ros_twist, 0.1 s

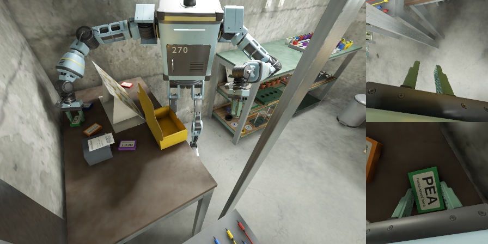R 367 -679 16, 23 3 -97, 10 -99 0, 54. L 464 238 152, 53 -8 -84, -82 -30 -48, 32. Base. Camera 1124 -63 719, -72 3 -69, 2 100 2

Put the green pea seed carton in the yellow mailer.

right_twist: {linear: {x: 0.000, y: 0.000, z: 0.120}, angular: {x: 0.00, y: 0.00, z: 0.00}}
right_gripper: {position: 0.052}
left_twist: {linear: {x: 0.000, y: 0.000, z: 0.000}, angular: {x: 0.00, y: 0.00, z: 0.00}}
left_gripper: {position: 0.032}
cmd_vel: {linear: {x: 0.000, y: 0.000}, angular: {z: 0.00}}
